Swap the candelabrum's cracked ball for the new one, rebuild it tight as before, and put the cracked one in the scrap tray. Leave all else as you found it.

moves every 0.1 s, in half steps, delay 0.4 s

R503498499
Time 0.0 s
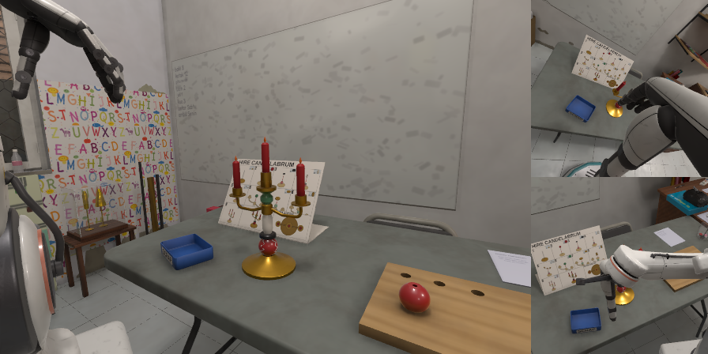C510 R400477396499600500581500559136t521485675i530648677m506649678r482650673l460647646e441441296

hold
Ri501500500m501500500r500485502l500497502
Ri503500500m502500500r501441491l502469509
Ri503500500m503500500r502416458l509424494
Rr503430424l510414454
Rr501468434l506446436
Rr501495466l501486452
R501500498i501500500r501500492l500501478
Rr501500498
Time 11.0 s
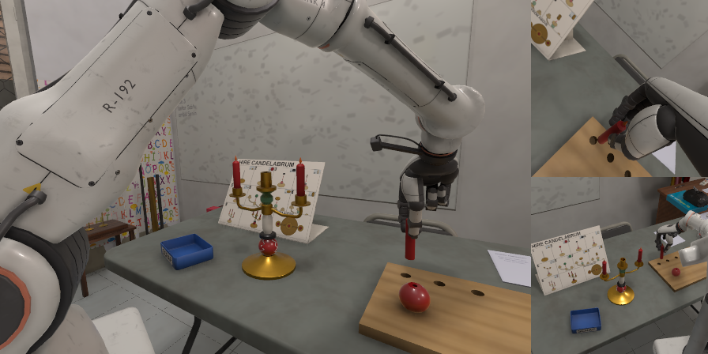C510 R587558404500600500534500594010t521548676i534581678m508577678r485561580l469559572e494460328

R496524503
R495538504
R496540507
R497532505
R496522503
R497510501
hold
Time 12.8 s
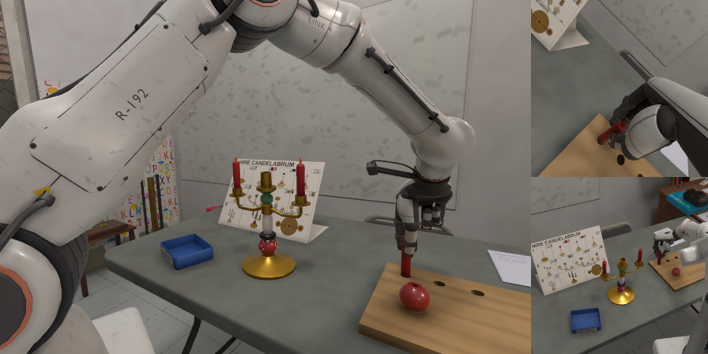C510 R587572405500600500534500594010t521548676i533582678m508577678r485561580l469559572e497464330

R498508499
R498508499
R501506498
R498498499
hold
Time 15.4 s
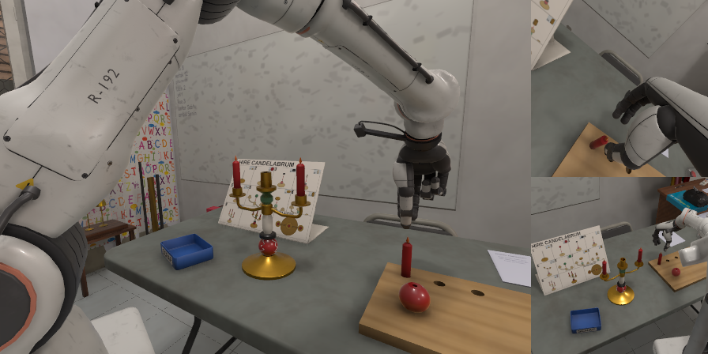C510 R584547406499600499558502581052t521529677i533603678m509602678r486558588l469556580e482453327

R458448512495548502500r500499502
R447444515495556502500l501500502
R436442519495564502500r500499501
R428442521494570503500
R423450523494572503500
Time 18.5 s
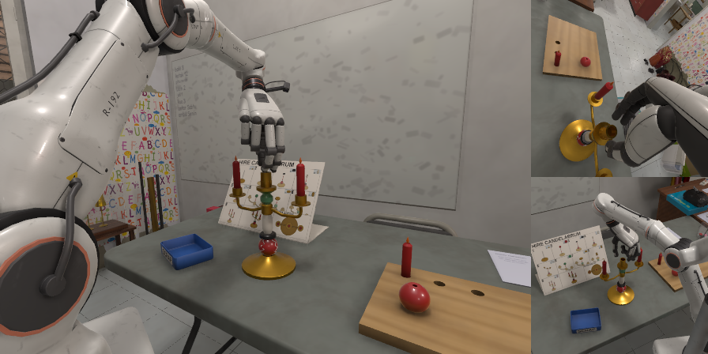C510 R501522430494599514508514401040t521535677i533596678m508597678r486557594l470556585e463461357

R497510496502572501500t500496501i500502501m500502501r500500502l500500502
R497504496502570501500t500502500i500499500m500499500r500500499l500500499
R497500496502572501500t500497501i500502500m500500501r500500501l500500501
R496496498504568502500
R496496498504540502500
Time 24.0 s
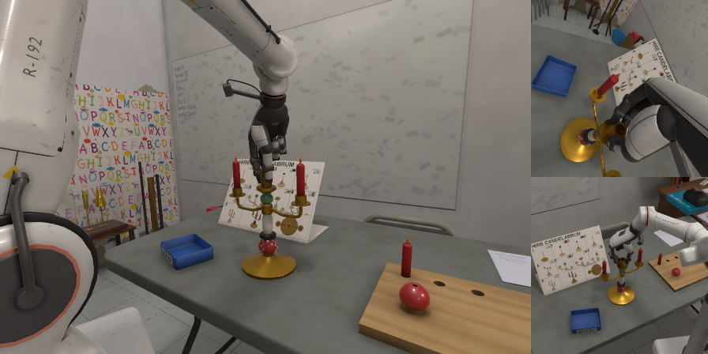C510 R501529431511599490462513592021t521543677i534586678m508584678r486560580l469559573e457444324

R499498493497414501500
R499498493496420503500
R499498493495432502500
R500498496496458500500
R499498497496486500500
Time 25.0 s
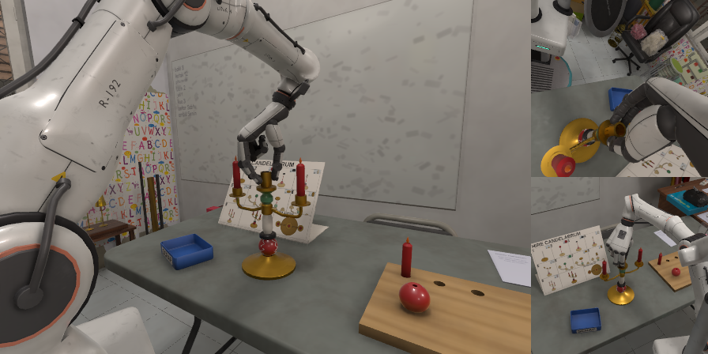C510 R500529431513599507401513498021t521542677i534586678m509584678r485561579l468559572e470456345

R500498496499508497500t500499500i501500500m501500500
R500498496499508497500t500499500i501501500m500501500
R502498496499506497500t500499500i500502500m500502500
R502498496500516500500t500499500i500503500m500502500
R502498496500534500500t501497500i500504500m500504500
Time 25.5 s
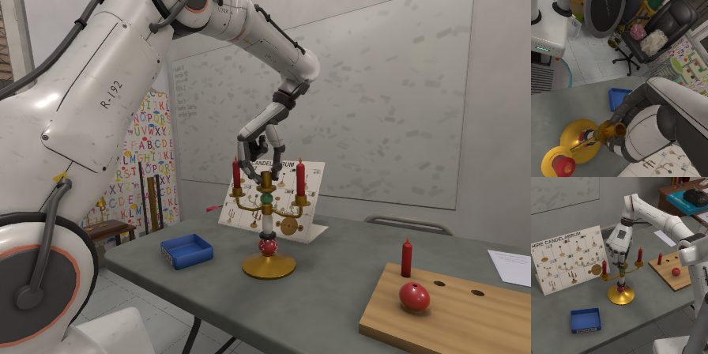C510 R500529431513599506401513500023t521541677i534586678m509584678r485561579l468559572e470456345

R501498498501556498500t501495499i500507500m500510499r500498506l501498505
R500498500501576498500t501497499r500498505
R500496500501588498500t500500499m500505500r500497510l501497508
R503496499504588497500t500502500r500500506l501499505
R503496499505584496500r500500505l500500504
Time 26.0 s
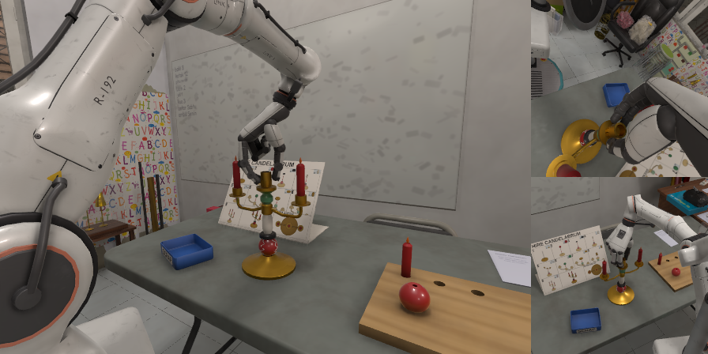C510 R500529431514599500407514533035t521536677i534593678m509593678r485559582l469558575e468453341

R503496499504580497500r500500503l501500502
R503496499504574497500r500500503l501500502
R503498499505570496500r500500502l501500502
R501498498503564495500r500499502l500500502
R501496498502562496500
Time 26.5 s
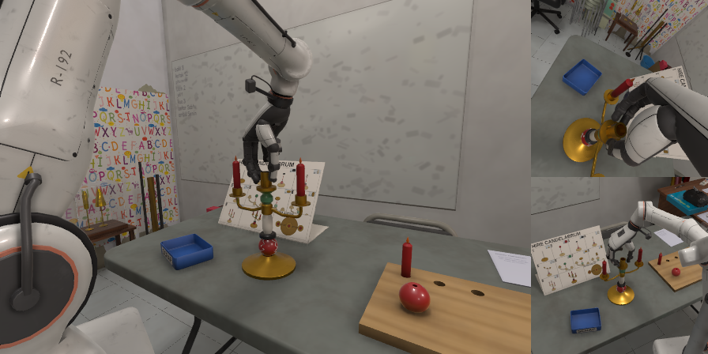C510 R500529431509599488459515590036t522538676i534595678m509595678r485558591l469556582e459445327

R503496499502562496500
R504496497502562496500
R503496499502560496500
R503498499502558496500
R504498497500558496500
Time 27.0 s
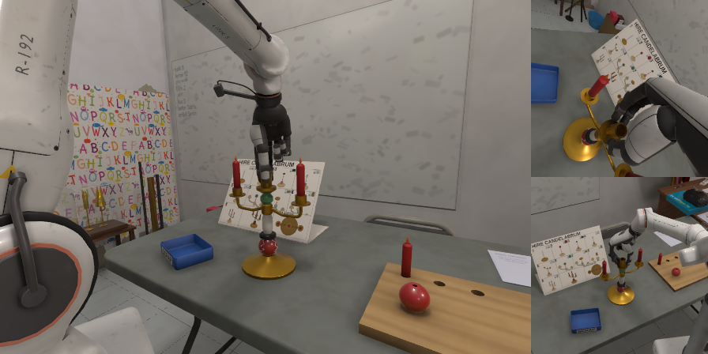C510 R501529431502599485512515598036t522538676i534595678m509595678r486557594l469556584e452442319

R504496497500562496500
R504496497500564496500
R504498497499570497500
R504498497499582497500
R504498497497594496500
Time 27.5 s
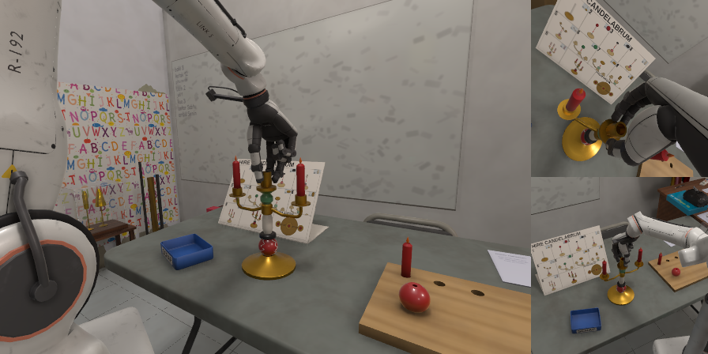C510 R501529431494599486564514575036t522538676i534595678m509595678r486557594l469556584e450442317

R504496497497598496500
R502498496496602498500
R503500495498600499500
R501500494498604499500
R498500495497604501500
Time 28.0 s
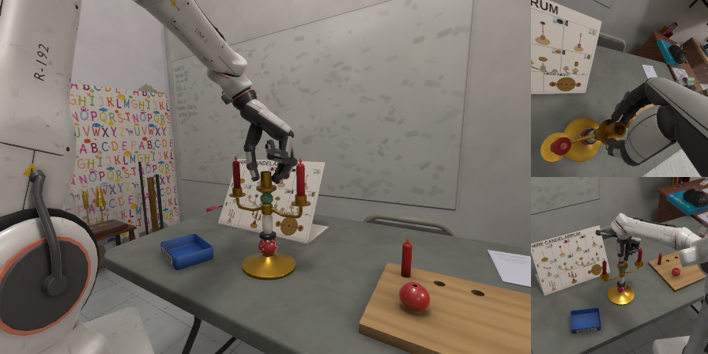C510 R501529431486599495599514505036t522538676i534595678m509595678r486557594l469556584e451445329

R497502496496604503500
R498502495496604503500
R498502495497604501500
R497502496499602502500
R497502496499600502500
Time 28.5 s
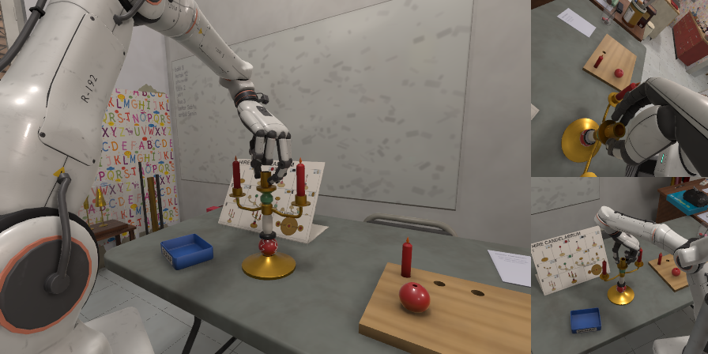C510 R501529430488599511550515415036t522538676i534595678m509595678r486557594l469556584e457454349

R497500496499594502500
R497498496499588502500
R497498496501582503500
R498498495502578501500
R498498495502570501500
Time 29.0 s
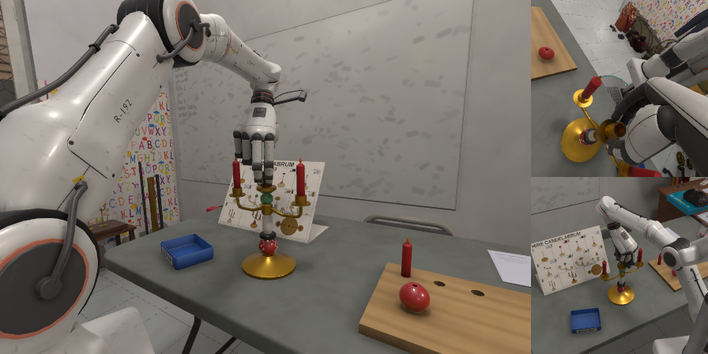C510 R501529431500599515468514406036t522538676i534595678m509595678r486557594l469556584e467464358

R499496497502562501500
R499496497502546501500
R501496498503522499500
hold
hold
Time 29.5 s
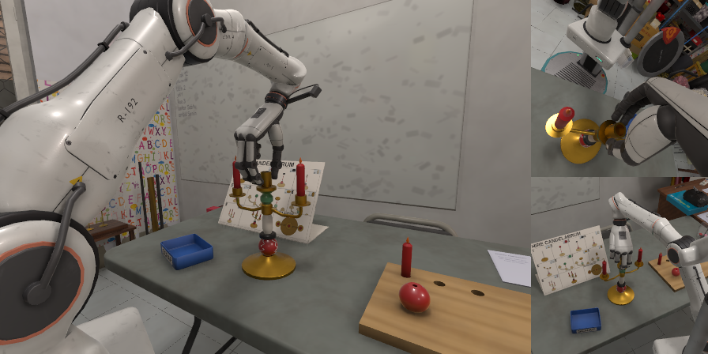C510 R500529430509599510413513452036t522538676i534595678m509595678r486557594l469556584e471462354

R500498496502500501500
hold
hold
hold
hold
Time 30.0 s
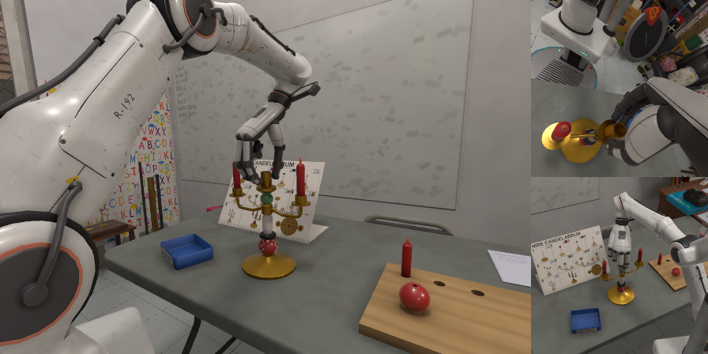C510 R500529431510599511411514458036t522538676i534595678m509595678r486557594l469556584e471461352

R500498496
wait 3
R502500496500496500500t500504501i500496501m500494500
R502500496500492500500
R499498497500492500500t500505500i500495500m500494500
Rt500506500i500493500m500494500
R499498497500496500500t500502500i500494500m500494500
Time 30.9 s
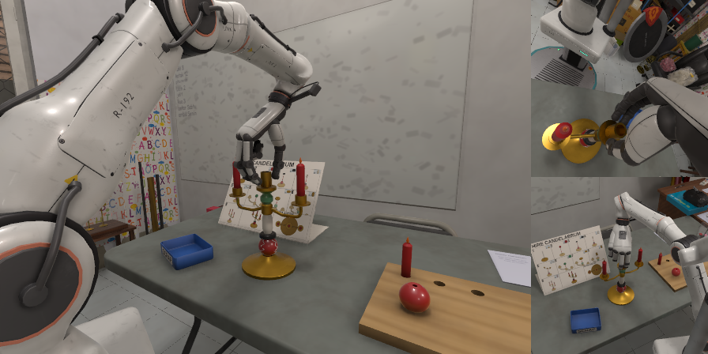C510 R501529430510599511411514456032t522539677i534593678m509592678r486557594l469556584e471461352

Ri500494500m500499500
R499500497500498500500t499504499i499498499m499498499
R499500497500496500500t500510498i499497499m499496498r500500499l501500499
Rt500514496i499495498m499493497r500500496l501501496
R499498497500496500500
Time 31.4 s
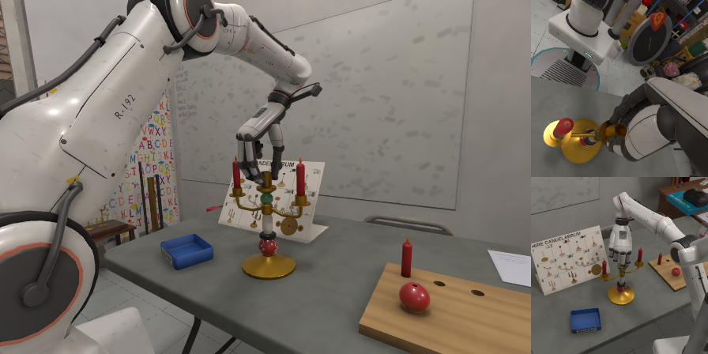C510 R501529430509599512413514452024t522541678i534586679m510587679r486557594l469556584e471461353

R499498497500484500500t500514496i499494498r500500496l501501496
R499498497500468500500t500515496i499494498r500500496l501501497
R502498496500450500500t500513497r500501496l501501497
R502498496501434498500t500515496m500493498r500501496l500501497
R502498496501422498500r500501496l500501497
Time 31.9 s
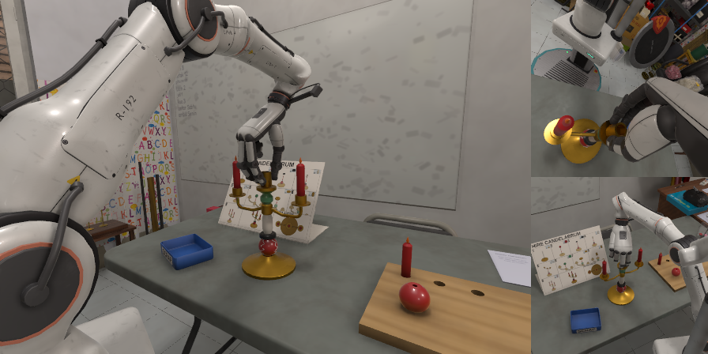C510 R501529430508599512417514446022t522543677i534585678m508586678r486557590l470557580e471462354

R502498496498416499500r500501496l500501497
R503498499498412499500t499515496r500501496l500501497
R503498499498404499500r500501497l500501497
R504498497499398497500
R503496499499396497500r499502498
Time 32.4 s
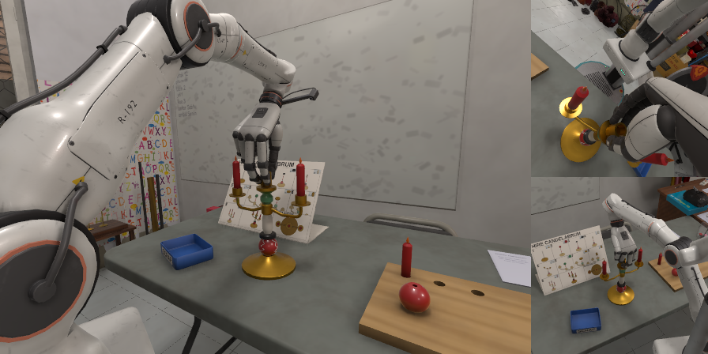C510 R501529430498599516473514405021t523543677i534585678m508586678r486558583l469559575e468463358

R503496499499398497500
R503496499501396498500
R501496498501398498500
R501496498501396498500
R500496500503396499500
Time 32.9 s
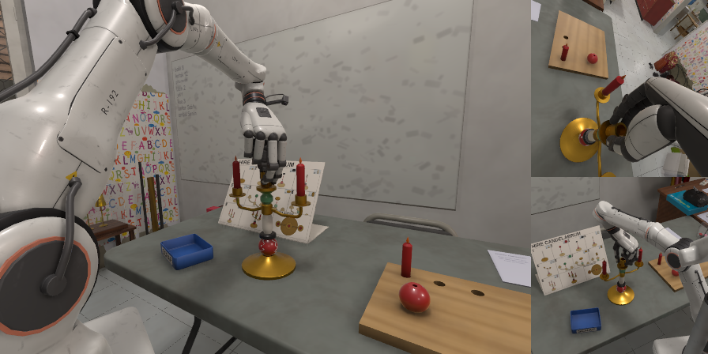C510 R501529431486599507563514424021t523543677i534585678m508586678r485560579l469560572e458456351

R498496499504398500500
R499496497504398500500t497515496m500495497r500501500
R499498497504402500500
R497498496504406500500
R498496495504420500500
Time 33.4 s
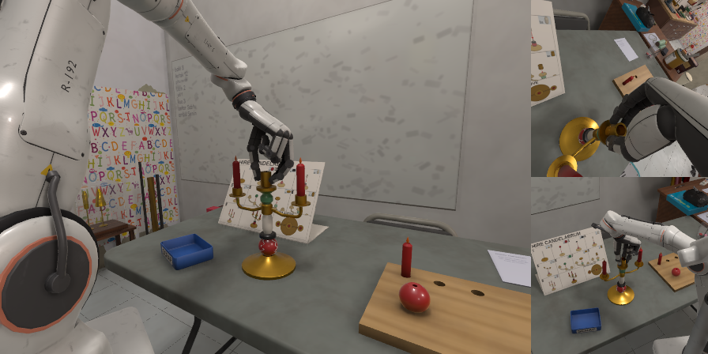C510 R501529431485599493599515501021t523543677i534585678m508585678r485560579l469560572e452446331

R500496496504428500500
R500498496504434500500
R500498496504436502500
R500498496504438502500
R500498496504440502500
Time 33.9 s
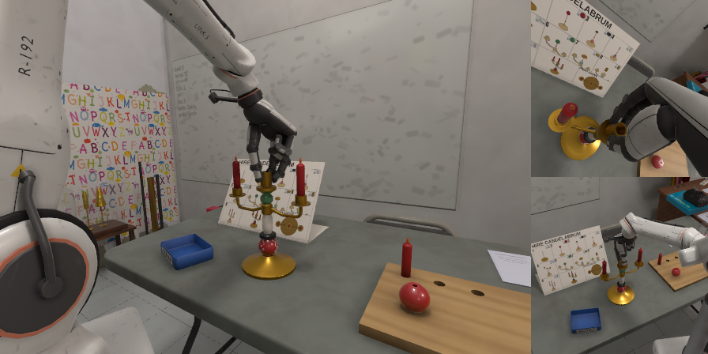C510 R501529431495599485565515574021t522544677i534586678m509586678r486561580l469560572e450442318

R500498496501442503500
R500498496501440503500
R500498496501440503500
R500498496501438503500
R500498496501434503500
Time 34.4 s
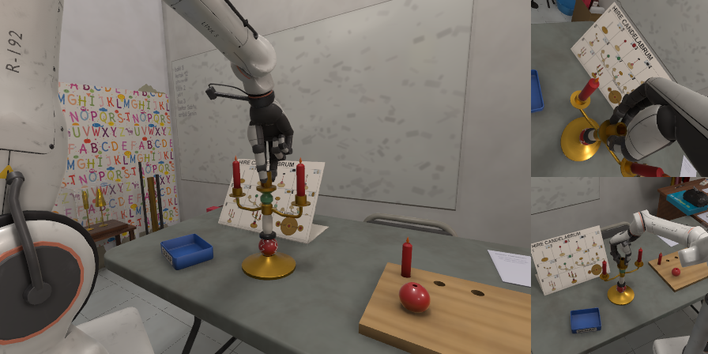C510 R500529431505599485507514599021t521544677i534586678m509587678r486561580l469560572e451442318

R500498496501430503500
R501498494499426502500
R501498494498422504500
R501498494498418504500i498492498m500493498
R501498494499414502500
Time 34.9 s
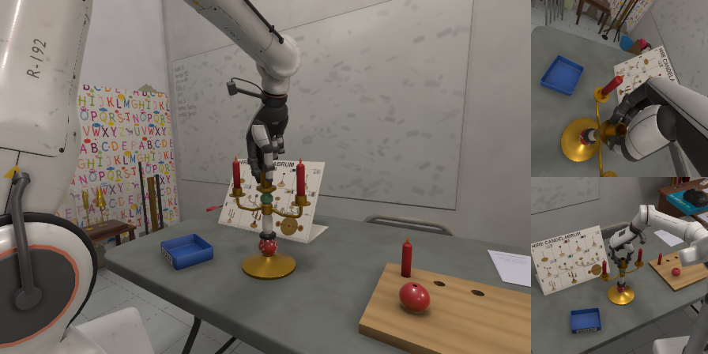C510 R500529431513599491453514587021t521544677i534586678m509587678r486561580l469560572e458444325

R501498494497414501500
R500498496495424502500
R502498496495438502500
R501498498497466501500
R499498497
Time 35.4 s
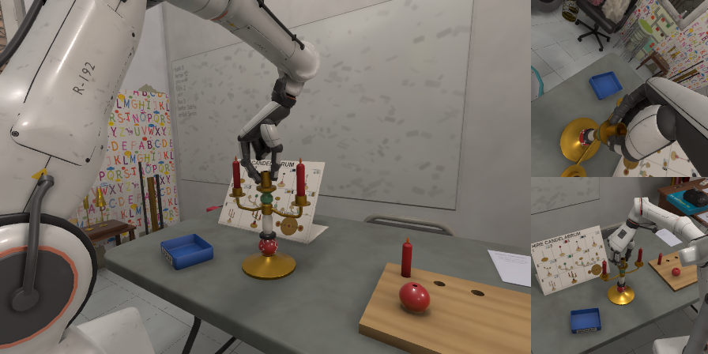C510 R500529430515599505403514520021t521544677i534585678m509587678r486561580l469560572e467451338

hold
R499498497498500499500
hold
Rt500511497i499495498m500495498
R499498497500504500500t500504499i500498499m500498499
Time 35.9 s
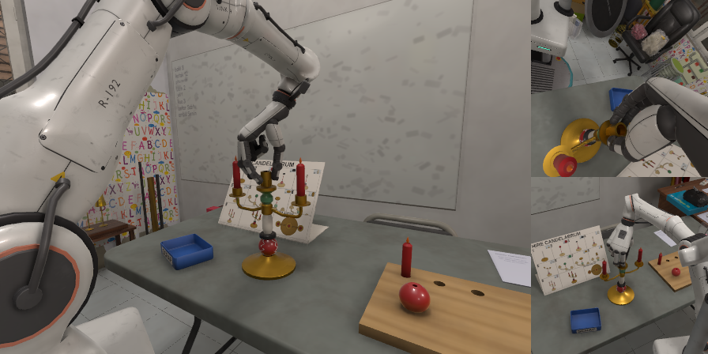C510 R500529430513599507401514498021t521543677i534585678m509586678r486561580l469560572e470456345

R499498497500508500500t500499500i500501500m500501500
Rt500499500i500502500m500502500
R501498498501508498500t500499500i500502500m500502500
R501498498500522500500t500498500i500503500m500503500
R498496499500540500500t500495500i500507500m500506500r500499502l500499502
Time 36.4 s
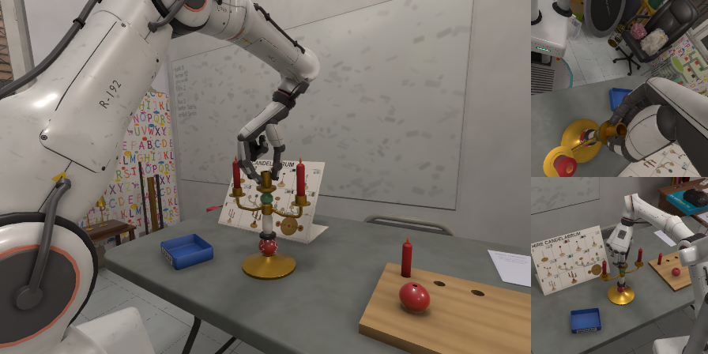C510 R500529430513599506401513501023t521542677i534586678m509587678r486561580l469560572e470455345

R498498499501564498500i499509500m500506500r500500505
R498496499503582499500t500498500i499506500r500498505l501497507
R501496498503586499500i500502500r500496506l502496506
R503496499504584497500i500499500r500497506l501498507
R500496500504582497500r500498505l501499506
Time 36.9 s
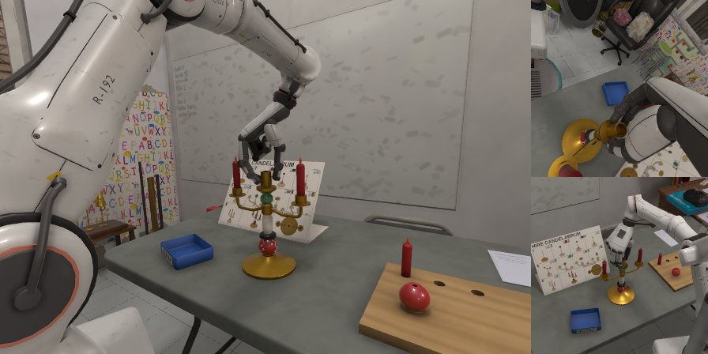C510 R500529431515599500406514531035t521537677i534594678m509594678r486560582l468559574e468452340

R500494500505578498500l500501504
R501496498504574497500r500500503l501500503
R501498498502566496500r500500503
R501498498503562495500
R503496499503562495500r500501501
